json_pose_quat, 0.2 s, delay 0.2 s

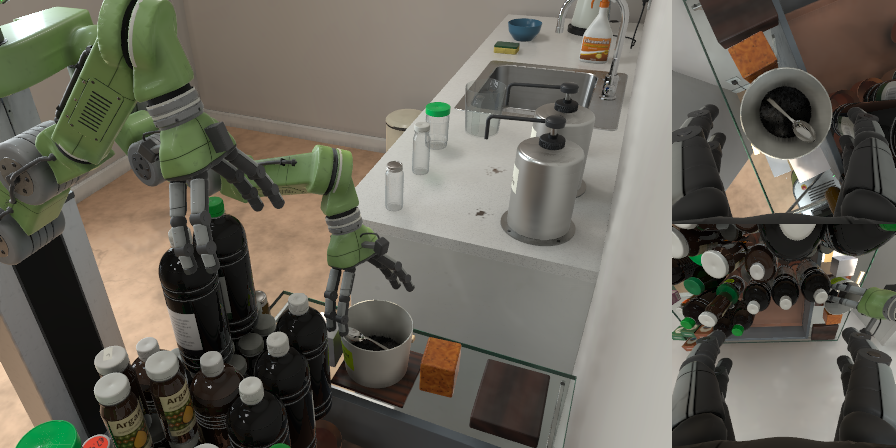R 678 -184 426, 34 0 -94, 0 100 0, 126, tips 18 -74 147, 18 74 147, -18 74 147, -18 -74 147. L 762 45 141, 35 -14 -93, -40 -92 -1, 126, tips 18 79 144, 18 -80 143, -18 -79 144, -18 78 145. Camera 1072 -664 830, -39 74 -55, 90 44 -4
{"right": {"position": [0.678, -0.184, 0.426], "rotation": [0.174, 0.001, 0.985, 0.000], "gripper": 0.126, "thumb": [0.018, -0.074, 0.147], "index": [0.018, 0.074, 0.147], "middle": [-0.018, 0.074, 0.147], "ring": [-0.018, -0.074, 0.147]}, "left": {"position": [0.762, 0.045, 0.141], "rotation": [0.033, 0.961, -0.201, 0.188], "gripper": 0.126, "thumb": [0.018, 0.079, 0.144], "index": [0.018, -0.080, 0.143], "middle": [-0.018, -0.079, 0.144], "ring": [-0.018, 0.078, 0.145]}}

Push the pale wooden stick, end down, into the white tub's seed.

{"right": {"position": [0.678, -0.184, 0.427]}, "left": {"position": [0.724, 0.106, 0.167], "rotation": [-0.056, 0.910, -0.347, 0.221], "gripper": 0.115, "thumb": [0.018, 0.066, 0.147], "index": [0.018, -0.064, 0.147], "middle": [-0.018, -0.061, 0.146], "ring": [-0.018, 0.060, 0.146]}}
